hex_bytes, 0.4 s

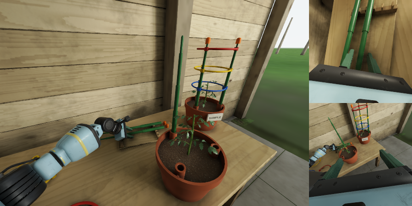R 401 -19 -56, -12 43 90, 99 -2 14, 110. L -150 486 551, 44 73 52, 26 45 -85, 40. Base. Head 6 26. Camera 1183, 0 44 90, 100 0 0

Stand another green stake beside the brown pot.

8008008008008008000007F78048157FB808800FFF800800800800800
